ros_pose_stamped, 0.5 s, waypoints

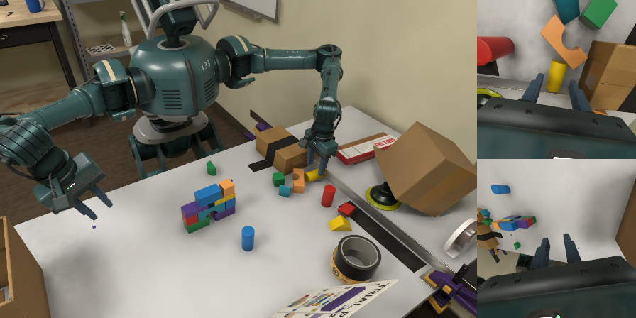R 449 -361 239, -5 31 -95, 16 -93 -31, 28. L 433 290 56, 0 1 -100, -100 8 0, 50. Base. Camera 999 -353 744, -67 41 -63, 52 85 0
right_pose: {position: {x: 0.4489, y: -0.3613, z: 0.2387}, orientation: {x: -0.983, y: -0.086, z: 0.013, w: 0.159}}
right_gripper: {position: 0.0280}
left_pose: {position: {x: 0.4332, y: 0.2897, z: 0.0563}, orientation: {x: -0.677, y: 0.736, z: 0.004, w: 0.002}}
left_gripper: {position: 0.0500}
base: {forward: 0.0000, left: 0.0000, turn_left: 0.000}

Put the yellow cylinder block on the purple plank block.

right_pose: {position: {x: 0.4489, y: -0.3614, z: 0.2386}, orientation: {x: -0.983, y: -0.086, z: 0.013, w: 0.159}}
left_pose: {position: {x: 0.4334, y: 0.2886, z: 0.0177}, orientation: {x: -0.680, y: 0.733, z: 0.007, w: 0.005}}
base: {forward: -0.0005, left: 0.0000, turn_left: 0.000}
